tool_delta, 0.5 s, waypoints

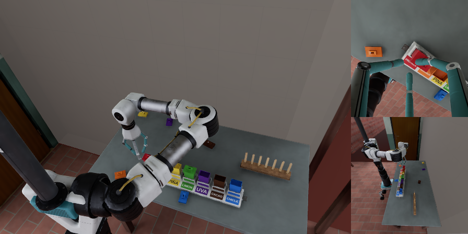R -266 994 764, 5 100 -2, 96 -5 -26, 30, tips 0 -21 199, 19 11 199, -19 11 199. Base. Camera 1131, -6 70 71, 100 8 0

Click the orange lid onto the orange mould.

R436378578506503444502t500499500i501500500m499501500 B500500500
